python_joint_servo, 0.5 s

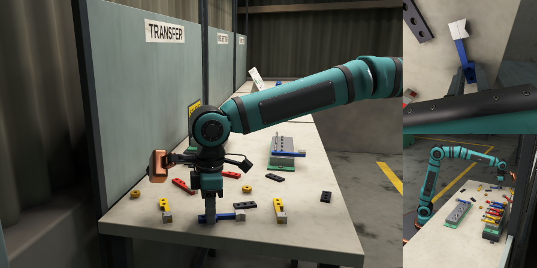R joints -1 12 93 0 75 3, 770 11 13, 0 0 -100, 4 100 0, 22. Base. Camera 869 699 406, -11 -96 -26, -99 12 -2
arm.servo_j([-0.015, 0.203, 1.619, 0.002, 1.317, 0.056])
arm.gripper.move(0.022)
base.move(0.000, 0.000, 0.000)

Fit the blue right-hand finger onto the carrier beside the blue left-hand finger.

arm.servo_j([0.007, 0.176, 1.616, 0.002, 1.348, 0.046])
arm.gripper.move(0.000)
